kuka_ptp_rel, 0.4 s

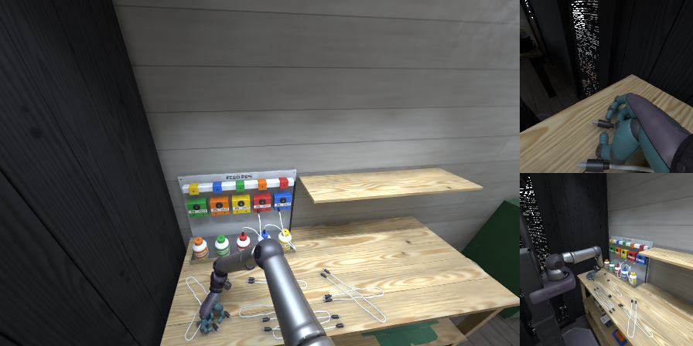R joints -10 92 33 57 -2 69 -89, 395 285 -1, -45 -28 -85, -53 85 0, 14, tips 17 26 108, 20 66 108, 6 44 66, -10 42 58, -22 40 53. Torso joints 835. Base. Camera 34 143 929, 87 -12 -47, -13 -99 0

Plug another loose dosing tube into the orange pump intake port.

PTP_REL {A1 -0.83, A2 -1.45, A3 0.60, A4 -2.35, A5 0.48, A6 3.16, A7 1.30}
GRIP(12.9)
SET_thumb({thumb_x 1.2, thumb_y 2.9, thumb_z -1.5})
SET_index({index_x -0.8, index_y -1.2, index_z 0.5})
SET_middle({middle_x 0.0, middle_y -1.2, middle_z 4.0})
SET_ring({ring_x 0.2, ring_y -1.2, ring_z 4.8})
SET_little({little_x -0.1, little_y 0.2, little_z 7.1})
